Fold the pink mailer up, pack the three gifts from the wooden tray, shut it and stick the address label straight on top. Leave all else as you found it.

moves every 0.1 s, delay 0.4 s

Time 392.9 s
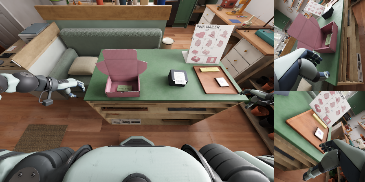C557 R670628317500600500520500598081t513490603i518589604m503590606r489590603e630576239 L424606317500600501436501423036t513485604i517436605m503436605r489436602e376569243 E500557

B502479523
B504464539
B506454551
B507448558
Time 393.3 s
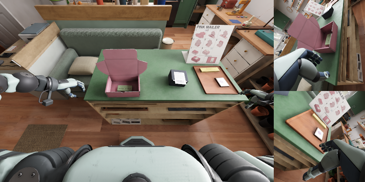C557 R671628317500600500520500598081t513490603i518589604m503590606r489590603e631576239 L424607317500600501436501423036t513485604i517436605m503436605r489436602e376569243 E500557

B507447559
B507451554
B505461543
B503475528
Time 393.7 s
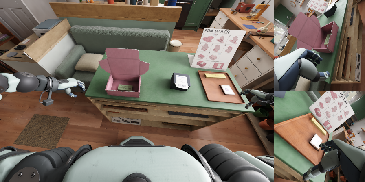C557 R671628318500600500520500598081t513490603i518589604m503590606r489590603e629576237 L424606317500600501436501423036t513485604i517436605m503436605r489436602e374569246 E500557

hold
hold
hold
hold
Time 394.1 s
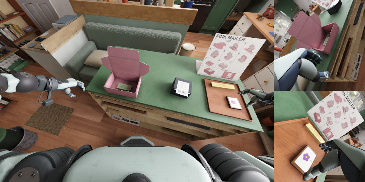C557 R669629317500600500520500598081t513490603i518589604m503590606r489590603e628576238 L423606317500600501436500423036t513485604i517436605m503436605r489436602e373569244 E500557

hold
hold
hold
hold
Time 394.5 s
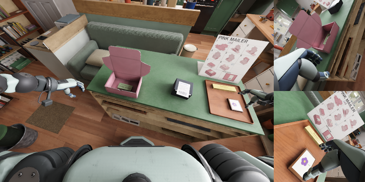C557 R670628317501600500520500598081t513490603i518589604m503590606r489590603e631576239 L424607317501600501436501423036t513485604i517436605m503436605r489436602e377569243 E500557

hold
hold
hold
Rt500499499i500502499
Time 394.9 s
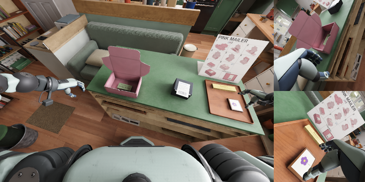C557 R670629317500600500520500598081t513490603i518589604m503590606r489590603e630576239 L424606317500600501436501423036t513485604i517436605m503436605r489436602e376569243 E500557

Rt500494497i500508496m500504497r500502499
Rt500487493i500514492m500510494r500507496
Rt499483489i500519487m500518488r500515490
Rt499485488m500514490r500516488
